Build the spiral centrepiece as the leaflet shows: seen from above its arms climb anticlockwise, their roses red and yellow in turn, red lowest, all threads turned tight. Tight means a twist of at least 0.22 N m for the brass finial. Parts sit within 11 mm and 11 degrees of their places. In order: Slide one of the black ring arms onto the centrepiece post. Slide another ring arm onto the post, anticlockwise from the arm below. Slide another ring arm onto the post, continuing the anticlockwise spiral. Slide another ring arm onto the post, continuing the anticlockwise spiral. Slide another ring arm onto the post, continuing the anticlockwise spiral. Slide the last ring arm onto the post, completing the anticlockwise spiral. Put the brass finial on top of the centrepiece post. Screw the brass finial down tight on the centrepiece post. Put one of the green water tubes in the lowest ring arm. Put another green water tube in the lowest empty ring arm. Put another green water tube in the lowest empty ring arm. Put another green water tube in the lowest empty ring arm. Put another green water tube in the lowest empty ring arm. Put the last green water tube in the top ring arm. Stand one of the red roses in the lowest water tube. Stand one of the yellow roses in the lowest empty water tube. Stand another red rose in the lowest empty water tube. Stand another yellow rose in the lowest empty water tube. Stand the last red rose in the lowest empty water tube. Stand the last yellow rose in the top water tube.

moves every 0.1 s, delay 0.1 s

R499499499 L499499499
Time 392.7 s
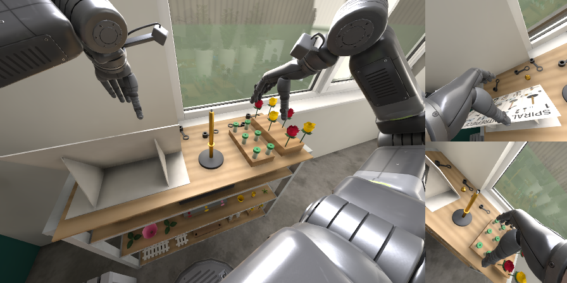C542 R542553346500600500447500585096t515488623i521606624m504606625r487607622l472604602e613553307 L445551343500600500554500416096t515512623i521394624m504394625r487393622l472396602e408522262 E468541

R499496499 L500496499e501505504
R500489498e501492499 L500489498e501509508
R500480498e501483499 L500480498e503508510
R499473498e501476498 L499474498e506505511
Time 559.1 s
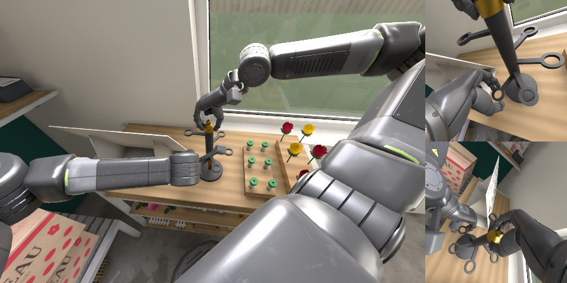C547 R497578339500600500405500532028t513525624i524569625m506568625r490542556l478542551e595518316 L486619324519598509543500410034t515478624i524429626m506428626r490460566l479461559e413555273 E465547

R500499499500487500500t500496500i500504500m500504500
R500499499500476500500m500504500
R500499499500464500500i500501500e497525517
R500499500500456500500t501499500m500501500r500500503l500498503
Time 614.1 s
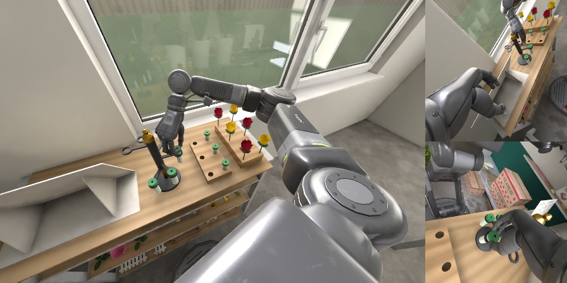C547 R468601335499600501459500409023t515528625i524565625m506565626r490542559l478540553e550564347 L393548252500600500484500401047t515484624i524423625m506422625r490460566l479461559e378546168 E465547

hold
hold
Rt500508498m500495498r499501499
Rt500509497i500498500l500501499
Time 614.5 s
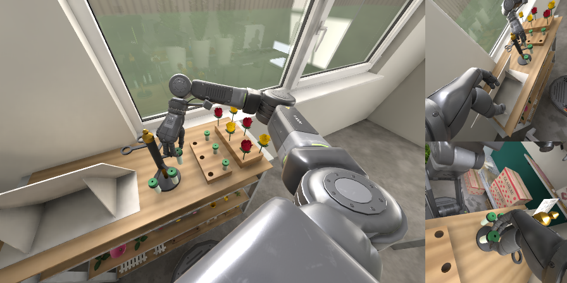C547 R468603335499600501459500409023t515527625i524565625m506565625r490542559l478540553e550565347 L393547252500600500484500401047t515484624i524423625m506422625r490460566l479461559e378546168 E465547

Rt500507498r500501499
R501501500t500502500i500499500m500498500r501500500l501500500
Rt500499501i500501500m500500501r501499501l500499501
Rt500499500m500501500r500499501
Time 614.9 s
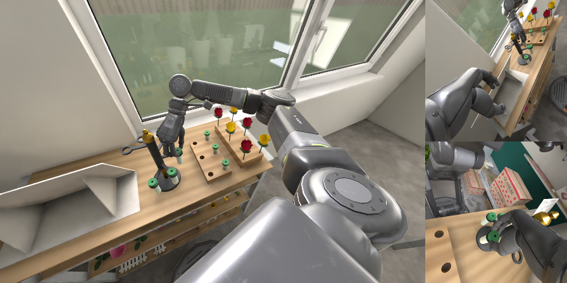C547 R468603335499600501459500409023t515527625i524565625m506565625r490543558l478541552e550565347 L393547252500600500484500401047t515484624i524423625m506422625r490460566l479461559e378546168 E465547

Rt500499500i500503500m500503501
Rt500498500i500503500m500504501
Rt500494500i500506500m500508501r500500501l501500501
Rt500492499i500508500m500512501r500499504l501500502
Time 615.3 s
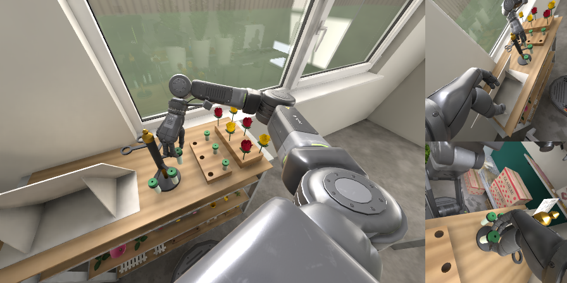C547 R468603335499600501459500409027t515524625i524568625m506565624r490542559l478540553e550565347 L393547252500600500484500401047t515484624i524423625m506422625r490460566l479461559e378546168 E465547

Rt500495499i500505500m500513501r500499505
Ri500503500m500512501r500499505l500500502
R501499500t500501500m500505501r500499503
R501492500m500498500r500500502l500500502
